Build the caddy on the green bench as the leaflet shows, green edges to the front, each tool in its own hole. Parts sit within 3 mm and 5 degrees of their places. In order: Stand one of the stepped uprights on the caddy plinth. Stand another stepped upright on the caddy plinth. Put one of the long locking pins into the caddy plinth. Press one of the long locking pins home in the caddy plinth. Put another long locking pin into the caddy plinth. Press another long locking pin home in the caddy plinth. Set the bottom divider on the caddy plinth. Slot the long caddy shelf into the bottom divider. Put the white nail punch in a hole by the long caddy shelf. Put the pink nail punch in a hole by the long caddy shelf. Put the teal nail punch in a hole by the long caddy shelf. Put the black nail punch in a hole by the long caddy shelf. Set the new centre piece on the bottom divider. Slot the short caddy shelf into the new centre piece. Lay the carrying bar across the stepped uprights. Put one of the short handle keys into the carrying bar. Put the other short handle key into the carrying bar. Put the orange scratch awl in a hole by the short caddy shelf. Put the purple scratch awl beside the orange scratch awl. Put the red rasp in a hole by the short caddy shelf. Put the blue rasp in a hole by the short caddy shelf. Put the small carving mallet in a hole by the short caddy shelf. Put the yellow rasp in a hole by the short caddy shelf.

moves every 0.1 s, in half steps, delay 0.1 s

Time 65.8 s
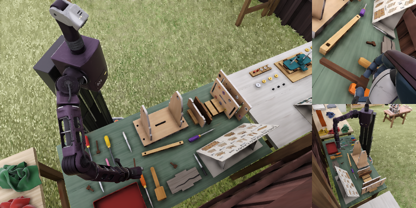C561 R469805305492599507598506519011t515522591i514554592m505538553r491535547l482535543e418703295

hold
R499498502500502500500
hold
hold
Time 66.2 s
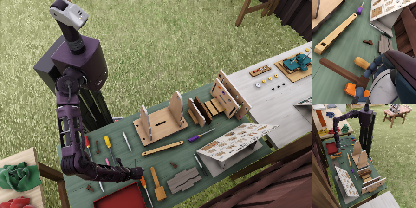C561 R469805305492599507598506518011t515522591i514554592m505538553r491535547l482535543e417703295

R501500503
B501503496
B505511486
B510523471
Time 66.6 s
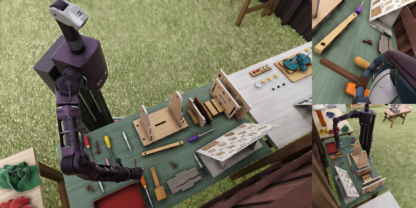C561 R468805305493599508599506515011t515522591i514554592m505538553r491535547l482535543e417703297

B516534457
B520544444
B524550436
B526554430
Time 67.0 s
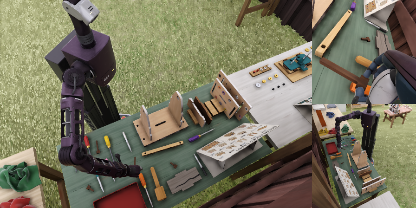C561 R466805309494599508600506501011t515522591i514554592m505538553r491535547l482535543e413703309

B527555428
B526553431
B525549436
B521542445
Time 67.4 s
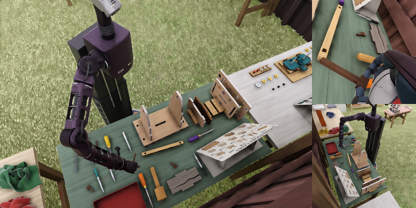C561 R463805315496599509598506480011t515522591i514554592m505538553r491535547l482535543e411703325

B516534456
B510522472
B504511487
B500507491
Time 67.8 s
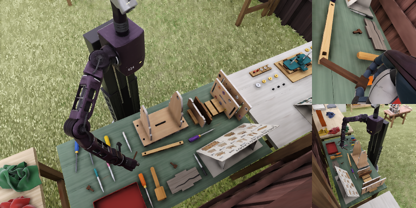C561 R462805317496599510596506471011t515522591i514554592m505538553r491535547l482535543e411703333

B498515482
B498529466
B498541453
B498551441
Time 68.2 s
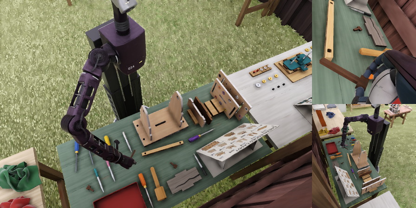C561 R457805324498599510593506463011t515522591i514554592m505538553r491535547l482535543e409703345

Rt501521487r500501500 B498558433
B499562429
B499562429
B499558432
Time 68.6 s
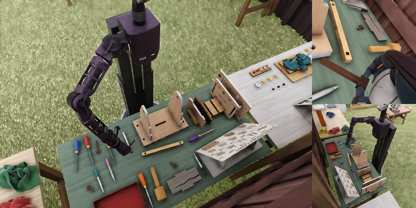C561 R452805343500599510583506444011t515523591i514554592m505538553r491536547l482535543e409703372

B499553438
B499544449
B498532462
B498519477
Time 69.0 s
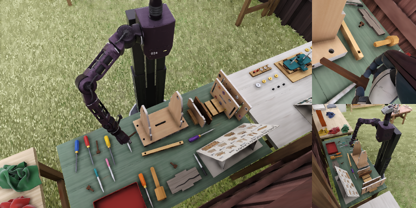C561 R451805357501599510573506432010t515523591i514554593m505538553r491536547l482535543e412703392

hold
hold
hold
hold
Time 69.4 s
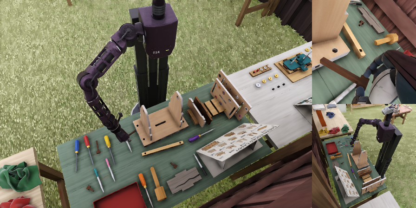C561 R450805357502599510572506431010t515523591i514554593m505538553r491536547l482535543e412703394

hold
hold
hold
hold
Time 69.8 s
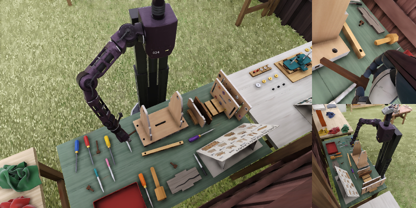C561 R451805358501599510572506431010t515523591i514554593m505538553r491536547l482535543e412703394

Rt500521488i505478485
hold
hold
R506518501
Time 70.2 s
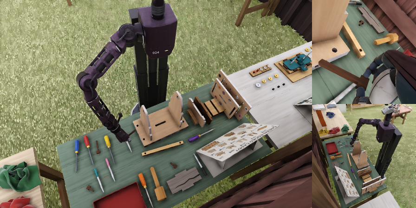C561 R450805358501599510572506431010t513523591i515555593m505538553r491536547l482535543e412703394

R509540500500498500500
R510550498
R510544498497498501500
R507526499
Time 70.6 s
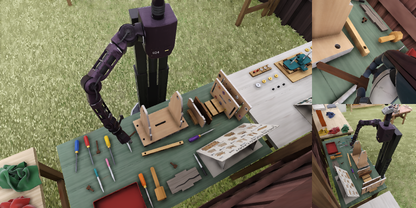C561 R452814357501599510573506432010t512523591i515555593m505538553r491536547l482535543e418710394

hold
R502500501
hold
hold
R499504502503506499500
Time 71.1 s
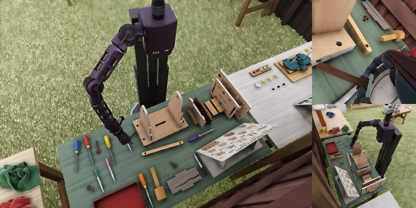C561 R452815357501600509573506432010t512523591i515555593m505538553r491536547l482535543e418711394

R496508503504514496500
R495510502504518493500
R496514503504518493500
R500524504503512495500
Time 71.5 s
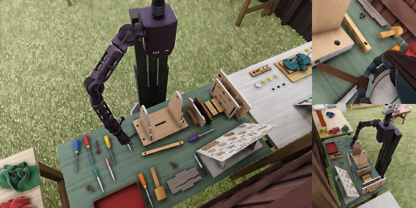C561 R451817357505599512567505426010t512523591i515555593m505538553r491536547l482535543e418714395

R504530504502508496500
R505522503
hold
hold
